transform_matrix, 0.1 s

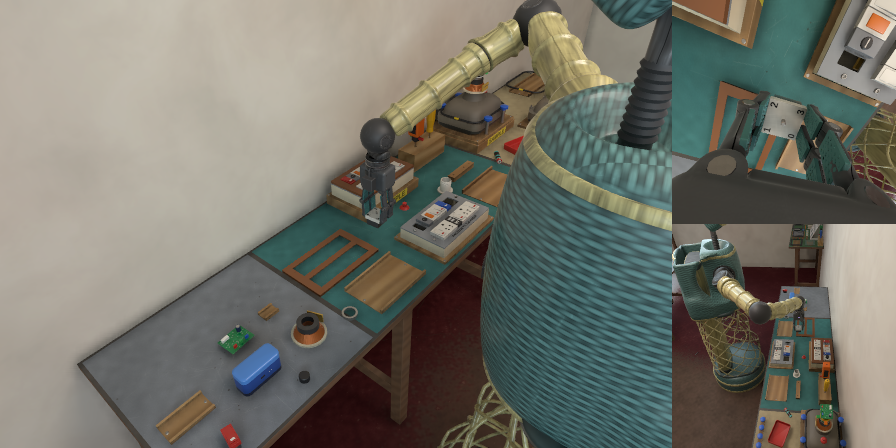R 554 -377 125, 1 0 -100, -98 21 -1, 45. Camera 124 647 933, 38 -70 -61, -89 -44 -6
matrix: -0.210 -0.978 0.008 0.554 -0.978 0.210 -0.004 -0.377 0.002 -0.008 -1.000 0.125; gripper: 0.045

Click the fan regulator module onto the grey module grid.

matrix: -0.223 -0.975 0.006 0.525 -0.975 0.223 -0.013 -0.423 0.012 -0.009 -1.000 0.124; gripper: 0.035
